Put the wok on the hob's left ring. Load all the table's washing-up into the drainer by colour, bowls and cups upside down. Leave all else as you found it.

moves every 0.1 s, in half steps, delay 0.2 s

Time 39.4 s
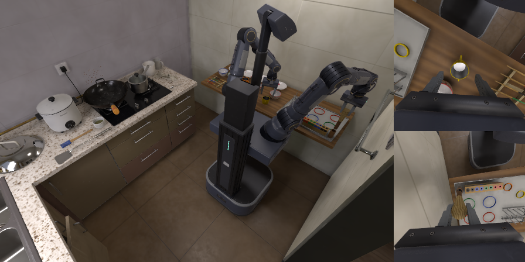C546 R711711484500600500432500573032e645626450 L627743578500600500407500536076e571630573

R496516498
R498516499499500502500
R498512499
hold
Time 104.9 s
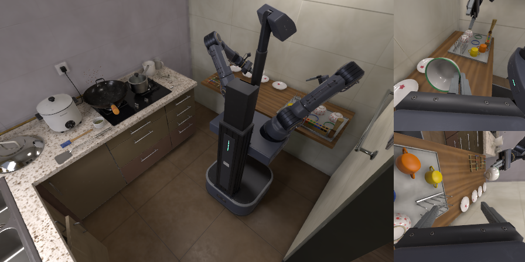C546 R686716558443559558461419544103e678639473 L612718604580548464457504410004e521640583

R435494516527498524500e520516504 L552486426480506470500e481560557
R437494517527498524500 L550486427482506471500
R437494517524498525500 L545486432483506473500
R439494516524498525500 L540488441486506477500
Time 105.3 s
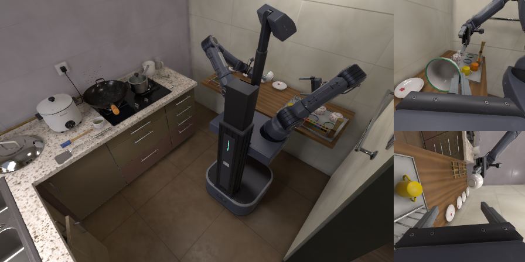C546 R672715563433535566476406526103e682642473 L624716588586523455453501412004e517650593

R443494513523498523500 L531490450489504480500
R450494512520498519500 L524492462492502484500
R458494508517498516500 L513494479495502491500
R467496506514498512500
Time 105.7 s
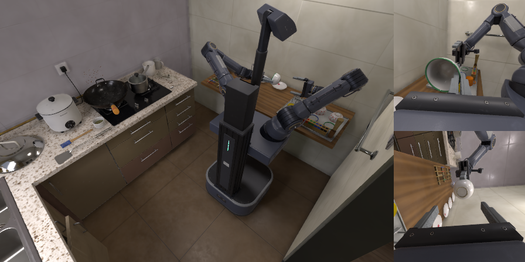C546 R660714566428511569493401508103e688649475 L632714576587503451451500413004e516665605

R482498501 L499498497
hold
hold
L499498497499500497500
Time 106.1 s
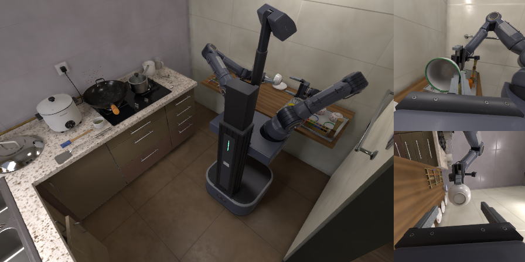C546 R654714568428500569500400500103e693654477 L633713574587501450450500413004e517669608

hold
hold
R485498509500498500500
R471498523
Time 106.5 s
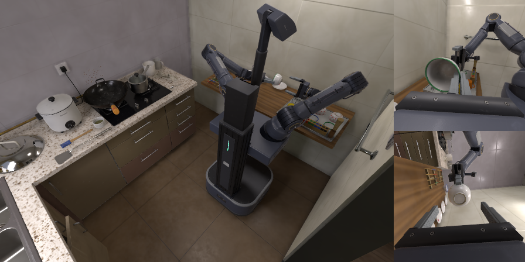C546 R654714568427500569500400500103e692654477 L633713574587500450450499413004e517670608

R460498533501498498500
R457500536499498497500
R458500534
R461498531
